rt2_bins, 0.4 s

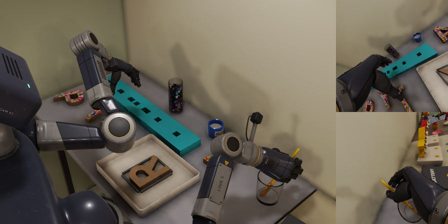R 713 -269 143, 84 7 -55, 6 -100 -4, 16, tips 15 31 124, 21 62 125, 4 62 125, -12 62 122, -28 65 110. L 524 279 221, 0 0 -100, -100 0 0, 96, tips 15 12 123, 21 -106 124, 4 -106 125, -13 -107 122, -28 -104 102. Base. Camera -89 -632 926, 53 60 -59, 73 -68 -2

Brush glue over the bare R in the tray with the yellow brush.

0 128 128 128 128 128 128 248 128 132 128 128 122 128 128 123 128 128 122 128 129 122 128 128 128 128 128 128 128 0 128 128 128 128 128 128 128 128 128 128 128 128 128 128 128 128 128 128
